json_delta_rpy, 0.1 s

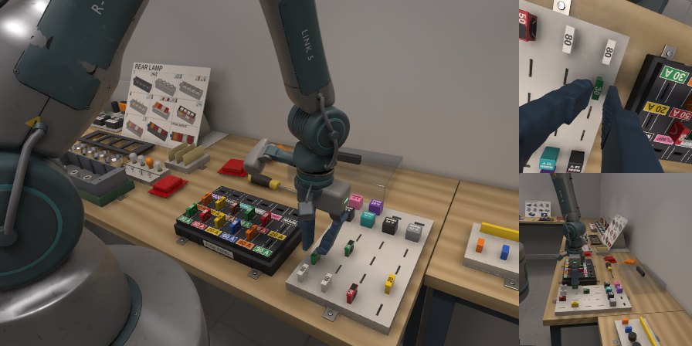R 353 -252 42, 2 7 -100, 37 93 7, 18. Base. Camera -175 -318 504, 84 24 -49, 23 -97 -9

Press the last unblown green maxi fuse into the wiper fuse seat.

{"arm": {"position": {"x": -0.4, "y": -0.8, "z": -7.0}}}
